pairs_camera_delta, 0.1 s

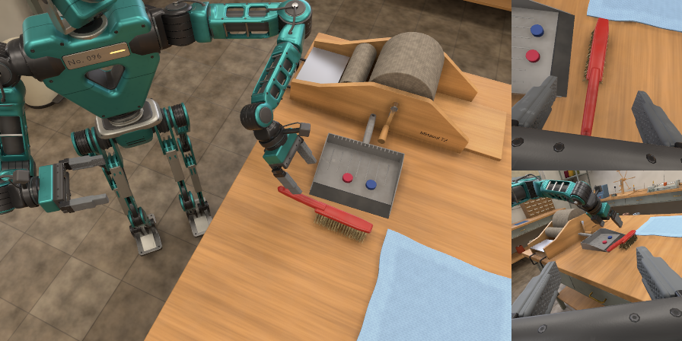R -353 20 868, 96 -19 20, 26 83 -50, 94. L 122 10 993, 58 66 49, -44 75 -50, 94. Camera 1816, 0 -55 -83

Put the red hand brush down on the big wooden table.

R: position x=+0 y=+0 z=+0 | L: position x=-2 y=-4 z=-4 rotation rx=+0.1 ry=+0.0 rz=-0.2
